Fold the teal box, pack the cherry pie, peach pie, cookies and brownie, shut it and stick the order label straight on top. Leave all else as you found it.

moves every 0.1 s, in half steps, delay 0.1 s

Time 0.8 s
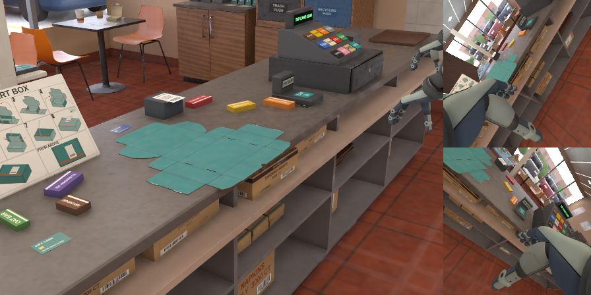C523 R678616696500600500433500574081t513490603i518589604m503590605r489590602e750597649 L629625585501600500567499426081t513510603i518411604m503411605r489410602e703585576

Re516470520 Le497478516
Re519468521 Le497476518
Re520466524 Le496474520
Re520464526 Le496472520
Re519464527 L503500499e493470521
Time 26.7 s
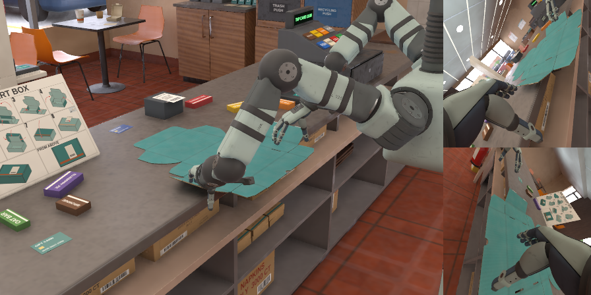C523 R552653626497600502403498475081t513489603i518589604m503589605r489590602e622556657 L487655545490594533530534411081t513510603i518411604m504410605r489410602e530566510

R503500488496500498500
R505498504 L505496504
hold
hold
hold
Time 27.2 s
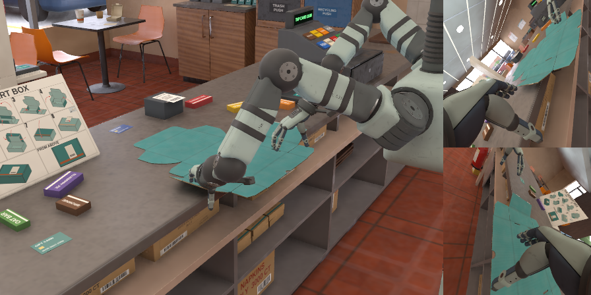C523 R552654620501600499403500477081t513489603i518589604m503589605r489590602e618556654 L488655545490594532530534411081t513510603i518411604m504410605r489410602e530566510

hold
Lt512494502i500495498m500498500
Lt537472499i502485492m500490498r500494498
Lt550446485i503478486m500474491r498485494
Lt537427468i504475481m500471487r497474485
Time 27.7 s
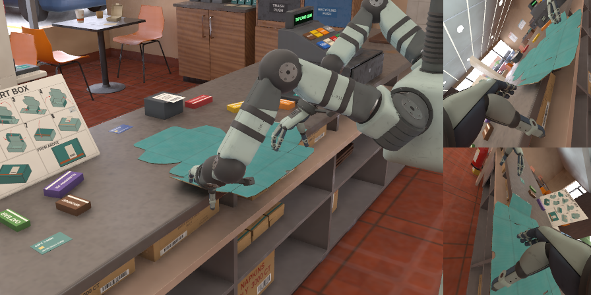C523 R551654619501600499403500477081t513489603i518589604m503589605r489590602e618556654 L487655544490594533530534411081t526504605i518406602m504407605r489409602e530566510

Lt501425460i503482485m500473484
Lm500486490r498488491
Lt481474484m500492492r498492492
Lt491494498i501496496r499494494
Lt495498500i501495494
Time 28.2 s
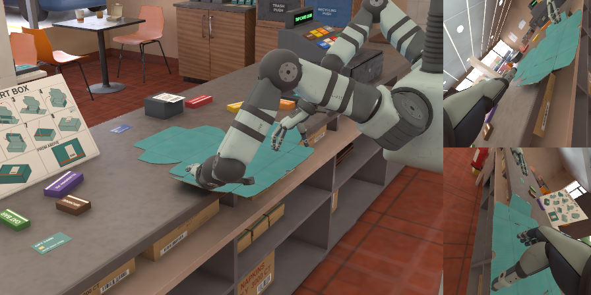C523 R551654619501600499403500477081t513489603i518589604m503589605r489590602e618556654 L487655544490594533530534411024t551415563i522384587m504373588r486383587e530566510

B502504495
B505512486
B509522476
Lt500499499 B513532466
B517540456
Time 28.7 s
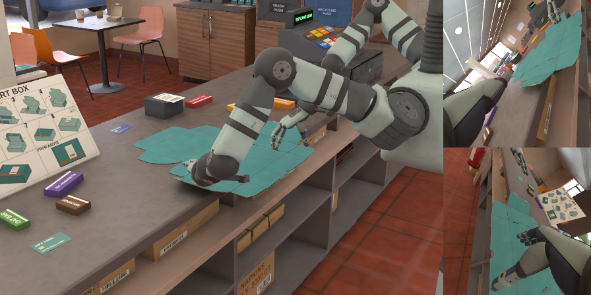C523 R551654621500600498402500480081t513489603i518589604m503589605r489590602e617556652 L484654548491594533526534410024t546413563i522382584m503372586r485378582e524566512

B521547448
B523552443
B525555438
B527557435
B527558434
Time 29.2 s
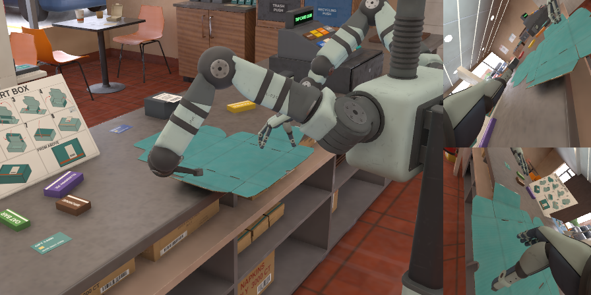C523 R540654623501600499400501499081t513489603i518589604m503589605r489590602e613556642 L461655564498594534509534406023t547413562i522382584m503372586r485378582e495566522

B526558435
B525555438
B523551443
B520546449
B517539457
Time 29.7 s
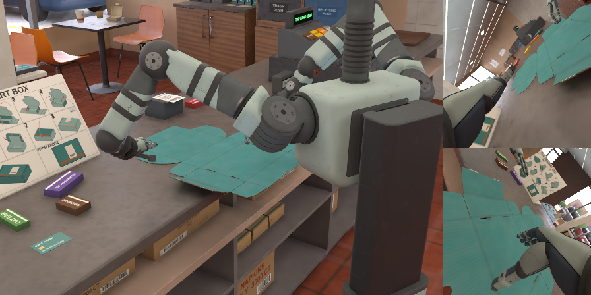C523 R529654629500600499402501522081t513489603i518589604m503589605r489590602e605556631 L439655591506594534487534407023t547413562i522382584m503372586r485378582e463566541

B513530467
B509521477
B505512487
hold
hold
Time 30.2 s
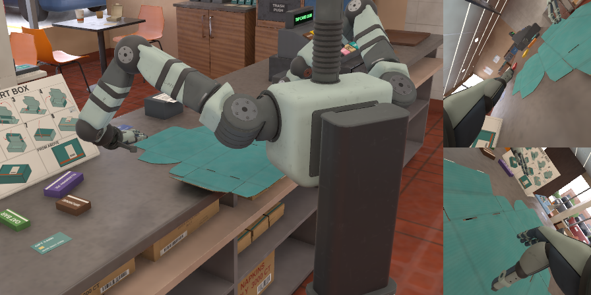C523 R525654634500600498406501533081t513489603i518589604m503589605r489590602e601556627 L431655605510594533477534409023t547413562i522382584m503372586r485378582e449565553

hold
hold
hold
R500528504 L484534522507508499500e471552488
R506554507502502501500 L472564540514514497500e448602478
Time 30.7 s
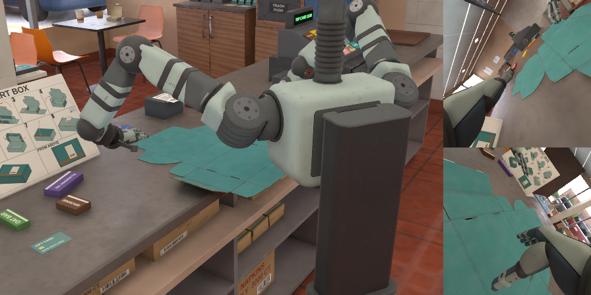C523 R525654633500600499406500533081t513489603i518589604m503589605r489590602e600556627 L431655605509594533477534409023t547413562i522382584m503372586r485378582e449566553

R505568509503504499500 L466576544517514496500
R502564510503504499500 L474572537517510496500
R505552504 L492568525517506496500
R506536500 L505556513515502495500
L509532504
